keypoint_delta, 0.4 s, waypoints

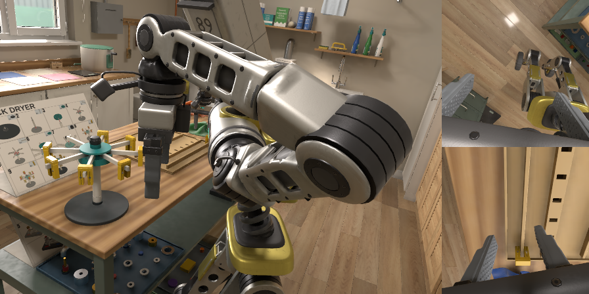R -32 486 1434, 2 100 8, -97 0 23, 52. L -75 243 469, 0 100 0, -4 0 100, 110. Base. Camera 631, 4 37 93, 99 -11 0

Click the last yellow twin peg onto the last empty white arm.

R534557617499499487512498521 L500500500500500500500500500
